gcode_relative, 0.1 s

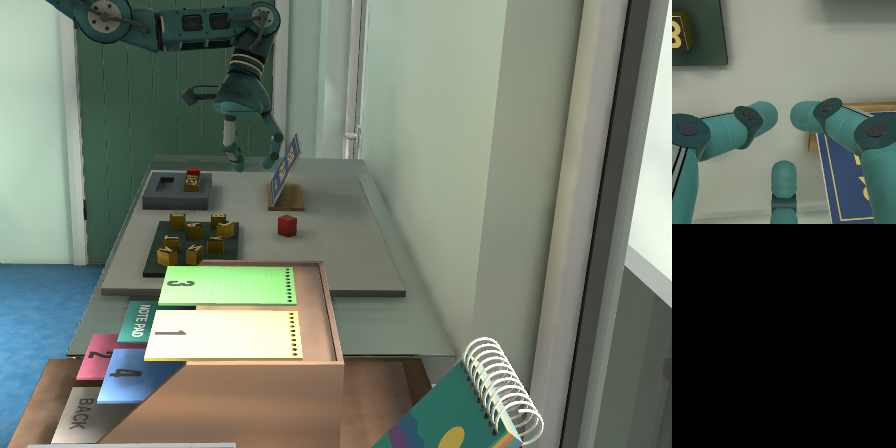R 524 238 119, 0 9 -100, 10 99 9, 29, tips 0 -14 153, 12 7 153, -35 20 152. Camera 1122 -1120 517, -28 90 -33, 95 31 5

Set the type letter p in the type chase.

G91 G1 X-0.9 Y-26.6 Z0.2 A-0.9 B0.4 C2.6 S29.7
